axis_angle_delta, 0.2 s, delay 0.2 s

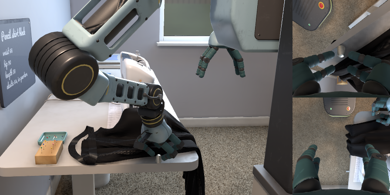R 410 22 241, 0 0 -100, 0 100 0, 112, tips 19 -66 131, 19 66 131, -19 66 131, -19 -66 131. L 298 217 11, 28 -25 -93, 67 74 0, 26, tips 19 21 109, 19 -21 109, -19 -21 109, -19 21 108. Camera -519 335 425, 96 -8 -27, -8 -100 1

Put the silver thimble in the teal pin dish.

right position: 0.0 0.0 0.0; rotation: 0.91 -0.42 0.04 0.1
left position: 0.0 0.0 -0.4; rotation: 0.72 -0.69 -0.12 0.1; gripper: 2.0; thumb: 0.0 -0.5 0.0; index: 0.0 0.5 0.0; middle: 0.0 0.5 0.0; ring: 0.0 -0.5 0.1
